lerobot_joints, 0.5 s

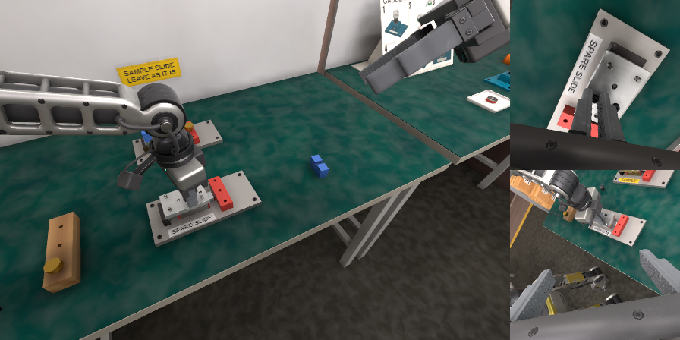R joints 64 60 -31 111 -60 89 -2, 386 -179 1152, 6 74 -67, 84 -40 -36, 110. L joints 96 28 -111 100 -88 71 -166, 431 97 884, 0 0 -100, 83 56 0, 9. Torso joints 412. Base. Camera 119 -8 1285, 68 -7 -73, -10 -100 0
{"right_j1.pos": 64.3, "right_j2.pos": 60.2, "right_j3.pos": -30.7, "right_j4.pos": 110.8, "right_j5.pos": -60.2, "right_j6.pos": 88.9, "right_j7.pos": -1.9, "right_grip.pos": 100, "left_j1.pos": 95.8, "left_j2.pos": 28.5, "left_j3.pos": -111.2, "left_j4.pos": 100.0, "left_j5.pos": -88.2, "left_j6.pos": 70.7, "left_j7.pos": -165.6, "left_grip.pos": 8, "t1.pos": 411.9, "forward.pos": 0.0, "left.pos": 0.0, "turn_left.pos": 0.0}

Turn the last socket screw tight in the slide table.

{"right_j1.pos": 64.3, "right_j2.pos": 60.2, "right_j3.pos": -30.7, "right_j4.pos": 110.8, "right_j5.pos": -60.2, "right_j6.pos": 88.9, "right_j7.pos": -1.9, "right_grip.pos": 100, "left_j1.pos": 95.9, "left_j2.pos": 28.5, "left_j3.pos": -111.2, "left_j4.pos": 100.1, "left_j5.pos": -88.2, "left_j6.pos": 70.7, "left_j7.pos": -165.5, "left_grip.pos": 22, "t1.pos": 411.8, "forward.pos": -0.2, "left.pos": 0.0, "turn_left.pos": 0.0}
